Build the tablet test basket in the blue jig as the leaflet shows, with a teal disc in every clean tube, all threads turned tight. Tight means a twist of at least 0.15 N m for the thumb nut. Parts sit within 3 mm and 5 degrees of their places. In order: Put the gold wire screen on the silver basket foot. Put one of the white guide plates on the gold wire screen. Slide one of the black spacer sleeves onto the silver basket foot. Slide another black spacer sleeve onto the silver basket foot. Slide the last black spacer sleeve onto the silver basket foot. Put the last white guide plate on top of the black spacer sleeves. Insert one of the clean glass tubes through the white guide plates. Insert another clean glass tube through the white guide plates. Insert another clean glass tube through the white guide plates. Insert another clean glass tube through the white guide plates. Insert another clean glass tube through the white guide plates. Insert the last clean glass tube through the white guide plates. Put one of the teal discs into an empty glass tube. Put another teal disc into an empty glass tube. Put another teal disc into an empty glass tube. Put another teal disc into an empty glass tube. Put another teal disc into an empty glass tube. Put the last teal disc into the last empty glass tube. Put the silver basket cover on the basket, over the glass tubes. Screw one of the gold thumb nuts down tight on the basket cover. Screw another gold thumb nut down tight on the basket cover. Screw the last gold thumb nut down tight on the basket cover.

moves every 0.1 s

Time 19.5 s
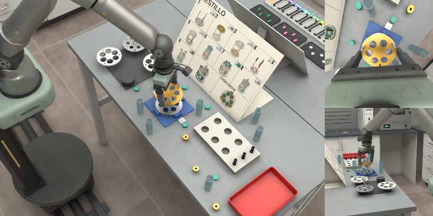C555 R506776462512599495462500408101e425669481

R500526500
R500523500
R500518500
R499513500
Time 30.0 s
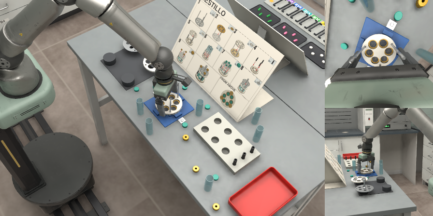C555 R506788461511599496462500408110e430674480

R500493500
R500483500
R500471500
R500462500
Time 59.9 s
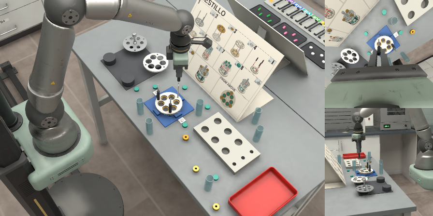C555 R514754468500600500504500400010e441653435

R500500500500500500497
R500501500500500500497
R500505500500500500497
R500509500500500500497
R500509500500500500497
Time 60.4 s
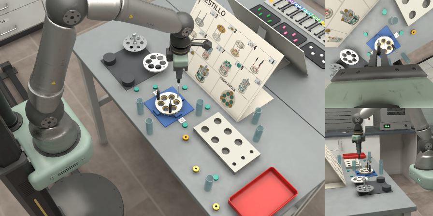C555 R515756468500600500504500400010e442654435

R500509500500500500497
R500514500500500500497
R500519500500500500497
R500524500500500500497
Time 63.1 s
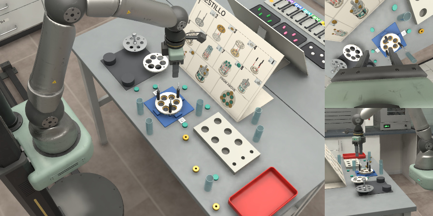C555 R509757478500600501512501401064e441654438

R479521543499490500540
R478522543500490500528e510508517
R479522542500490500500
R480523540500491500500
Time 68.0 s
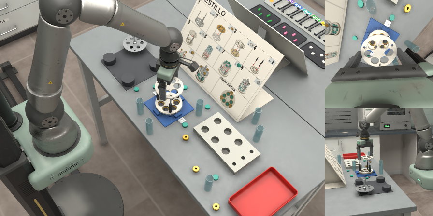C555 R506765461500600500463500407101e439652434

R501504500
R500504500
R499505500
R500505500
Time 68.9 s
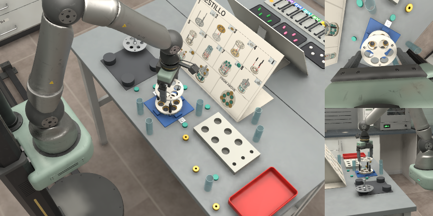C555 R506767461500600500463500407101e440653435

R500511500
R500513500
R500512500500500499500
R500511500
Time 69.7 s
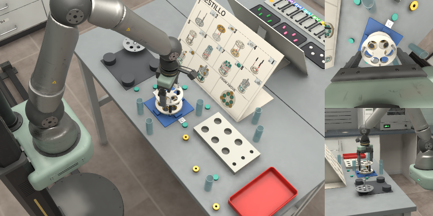C555 R506775461501600500463500407101e444655437

R500501500500500500510
hold
hold
hold
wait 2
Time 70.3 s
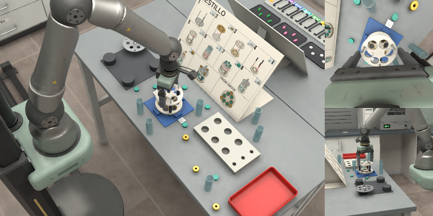C555 R506775461501600500463500407110e444655437

R500492500
R500482500
R498470499
R493464498500500500460
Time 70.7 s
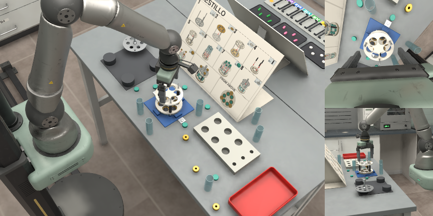C555 R506765461501600500463501407110e439653435

R479470495500500500460
R466483491500501501460
R459498489
R457512488
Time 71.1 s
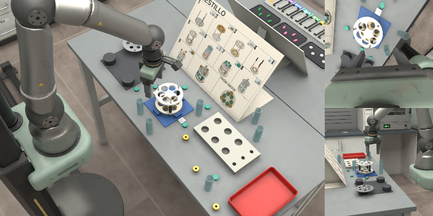C555 R490760457501600500462501407070e425648428

R462522490500501501461
R472527492
R484524496
R494517498
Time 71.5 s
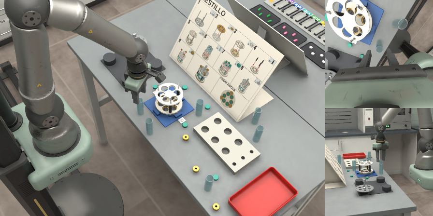C555 R480770454500600500461500408044e422647426

R499509499
R500503500
hold
hold
hold
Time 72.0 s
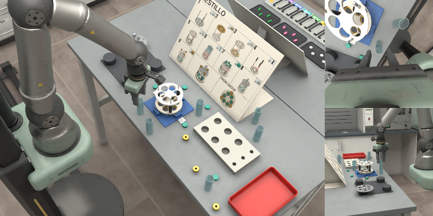C555 R480772454500600500461500408044e423648427

R500505500
R500509500
R500511500
R500510500
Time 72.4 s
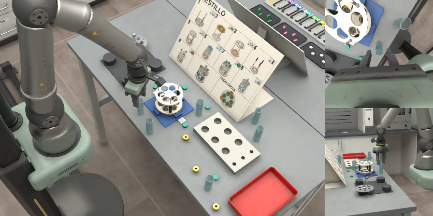C555 R480775454500600500461500408044e426648429

hold
hold
R500500500
R500500500500500500475
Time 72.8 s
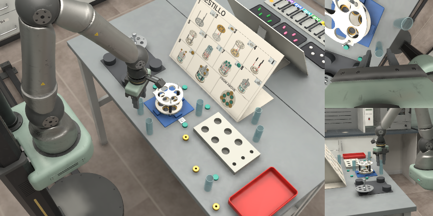C555 R480776454500600500461500408044e427649429

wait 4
R500500500500500500494
hold
hold
R500492500
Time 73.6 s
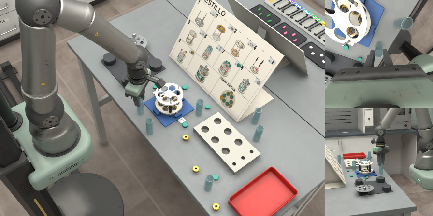C555 R480776454500600500461500408024e427649429

R500482500
R500469500
R501458500
R505452502
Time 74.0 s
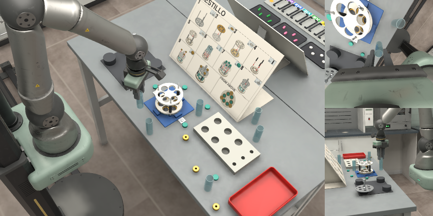C555 R480763454500600501461501408024e417647424

R511453505
R521458510
R530465515500500500500
R538473519500499500500
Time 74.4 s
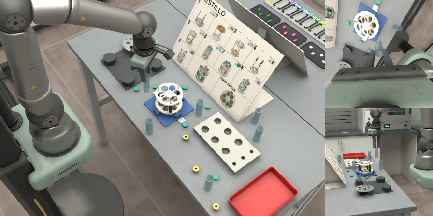C555 R488744458500600500461500408024e415647422

R541480520
R543490521501499499500
R541502519
R526522512
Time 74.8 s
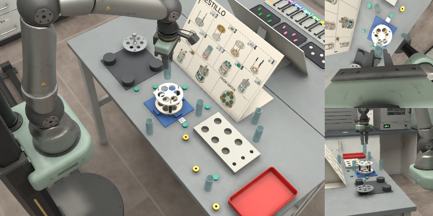C555 R507739467500600501463501407024e430649431

R510536505
R501532501
R499522500
R499511500
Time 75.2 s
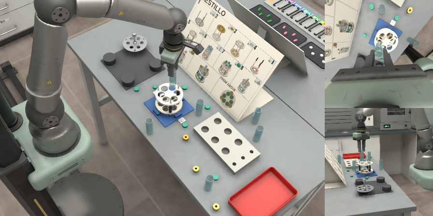C555 R509753468501600501463501407024e436651434

hold
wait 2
R500501499
R500503499
R500504500
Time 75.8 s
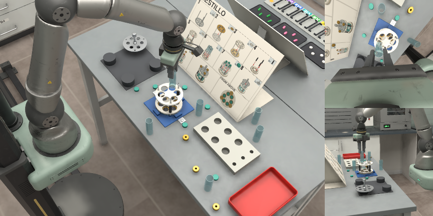C555 R509754468501600501463501407024e437652434

R500504500
R500505500
R500505500
R500504500
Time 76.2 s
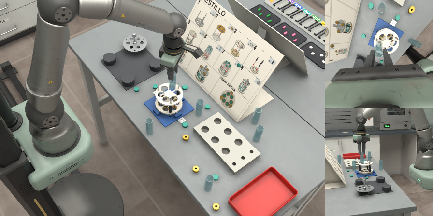C555 R509756468501600501463501407024e437652435

R500504500
R500503500
hold
R500500500
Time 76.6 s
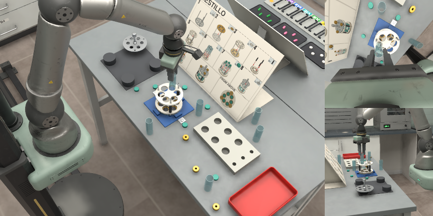C555 R509757468501600501463501407024e438652435

hold
hold
R500506500
R500513500
R500520500
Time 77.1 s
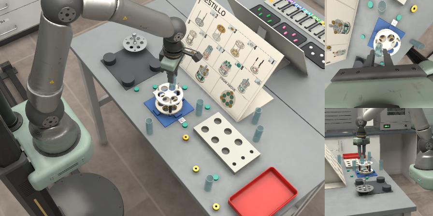C555 R509761468501600501463501407024e439653436

R500524500
R500522500
R500516500
R499511499
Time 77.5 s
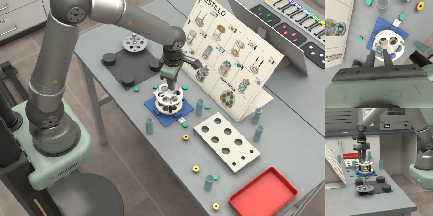C555 R509770468501600501463501407024e444655438

R500508499
R500505500
hold
hold
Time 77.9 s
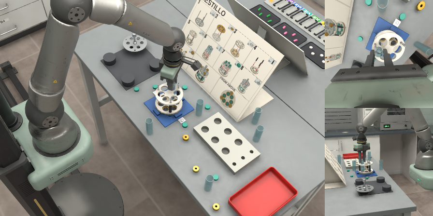C555 R509770468501600501463502407024e444655439

R500502500
R500499500
R500498500
hold
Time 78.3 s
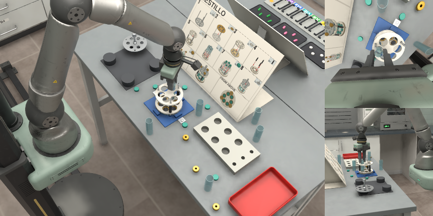C555 R509770468501600501463501407024e444655439

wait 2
R500501500
R500503500
R500504500
R500504500
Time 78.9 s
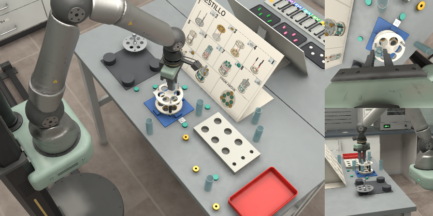C555 R509770468501600501463502407024e444655439

R500505500
R500500500
hold
hold
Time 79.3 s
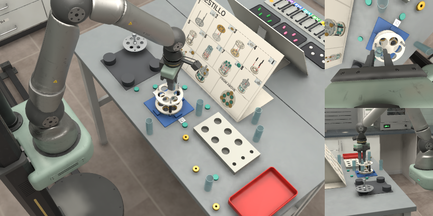C555 R509770468501600501463502407024e444655439

hold
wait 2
R500499500501500499500
hold
R500499500501500499500
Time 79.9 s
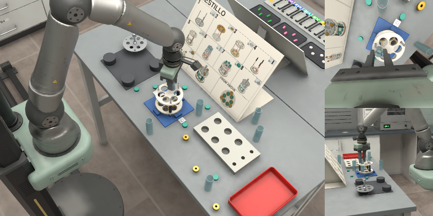C555 R509770468502600502463503407024e444655438

hold
hold
hold
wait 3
R500501499
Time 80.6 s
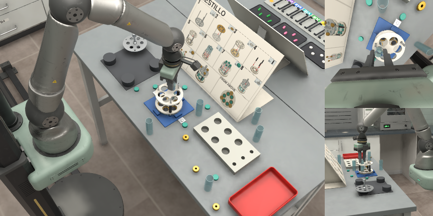C555 R509770468502600503463503407024e443655438

R500502499
R500504500
R500505500
R500500500
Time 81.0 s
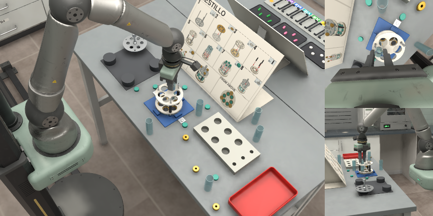C555 R509770468502600503463503407024e443655438

hold
hold
hold
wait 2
R500499500499500501500
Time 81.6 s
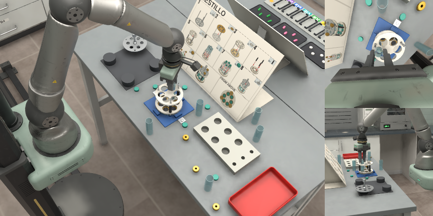C555 R509770468502600503463503407024e443655438

R500498500
R501499501499500502500
R500499500499500502500
R500500500499500501500
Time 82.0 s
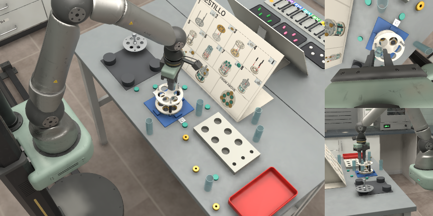C555 R509770468499600501463501407024e444655439

R500500500
hold
hold
hold
R500502500
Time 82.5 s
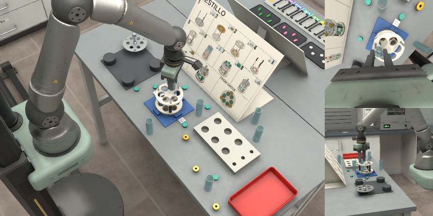C555 R509770468499600501463500407024e444655439

R500504500
R500504500
R500504500
hold
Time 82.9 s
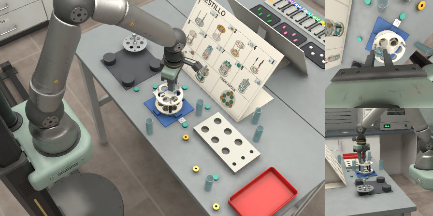C555 R509772468499600501463500407024e445656439

hold
hold
R500500500500500500510
R500500500500500500506
hold
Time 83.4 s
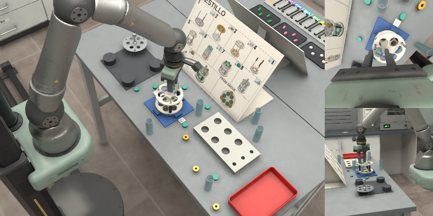C555 R509772468499600501463500407030e445656439

hold
hold
hold
R500493500
R500483500
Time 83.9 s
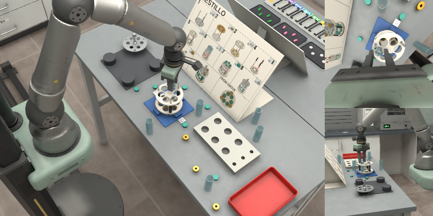C555 R509769468499600501463500407030e445655439

R503472498
R509467495500499500514
R521476487500498500500
R533491480500498500500
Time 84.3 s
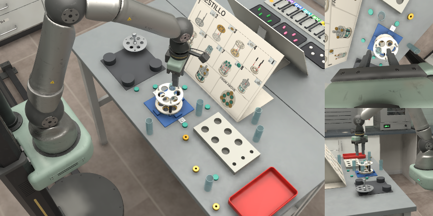C555 R516758464500600501465501407044e442654436

R537508478499497500500
R536519478499497500500
R532524481500498500500
R527525484500498499500
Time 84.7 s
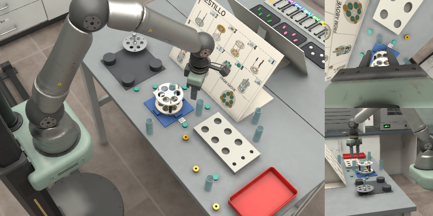C555 R531766455499600500468500405044e455660437

R517521490
R508516496
R502508499
hold
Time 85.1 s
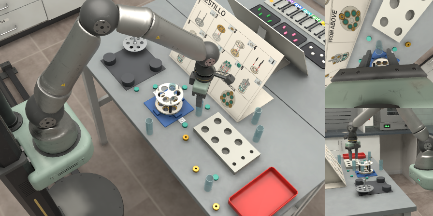C555 R534772453500600500469500405044e461663437

hold
R500500500
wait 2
R499505500
R499510500
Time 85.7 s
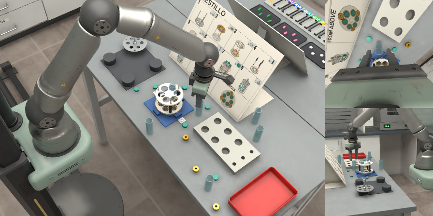C555 R534773453500600500469500405044e461663437

R500511500
R500510500
hold
R500501500500499500500
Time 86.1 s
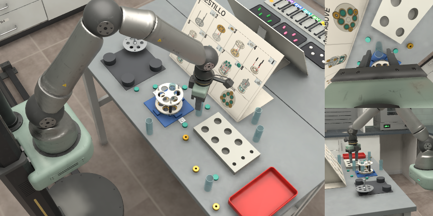C555 R534777453500600500469500405044e462665438

R500500500500499500475
hold
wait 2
R500500499500500500494
hold
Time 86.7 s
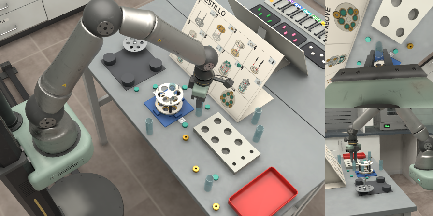C555 R534777453500600500470500405024e462665438

R500500500
hold
hold
R500491500
R500481500
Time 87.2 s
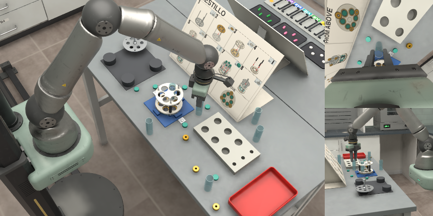C555 R534774453500600500470500405024e462664438

R500467500
R499457501
R494452503
R487453505500499501500
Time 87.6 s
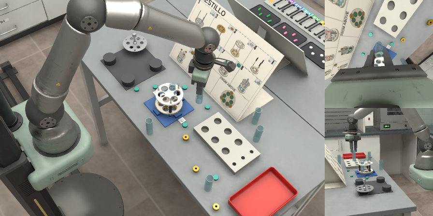C555 R532755454500600500470500405024e454659435

R477459510500498501500
R467466515500497500500
R460473518500496500500
R456480519500496500500
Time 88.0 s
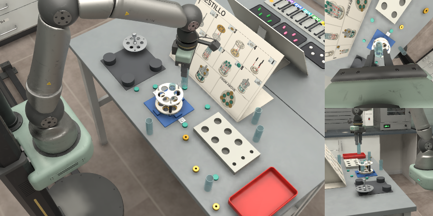C555 R517741461501600500475500403024e439652432

R456490520500496501500
R458501518500496501500
R473520512
R489535504500499500500
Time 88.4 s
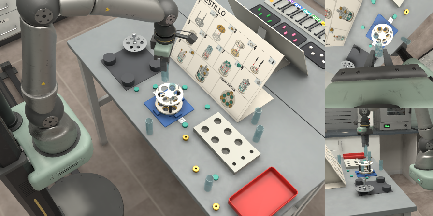C555 R502745467500600500479500402024e428649430

R499534501
R500522500
R500510500
hold
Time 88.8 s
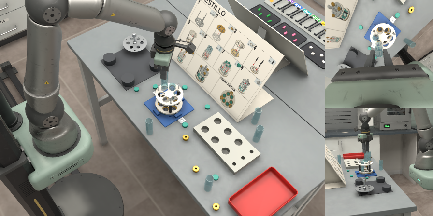C555 R502753467500600500479500402024e431650432

hold
hold
R500501500
R500503500
R500504500
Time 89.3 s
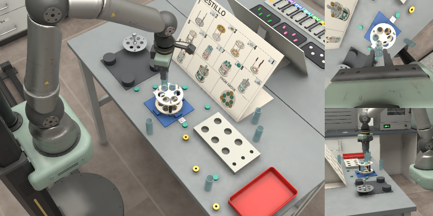C555 R502754467500600500479500402024e432650432

R500504500
R500505500501500500500
R500505500
R501504500
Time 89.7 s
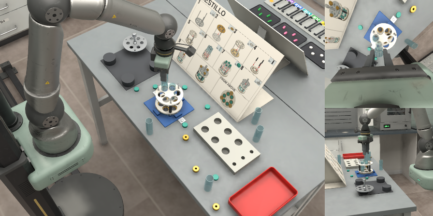C555 R502756467500600501479501402024e433650433

R500504500
R500503500
hold
hold
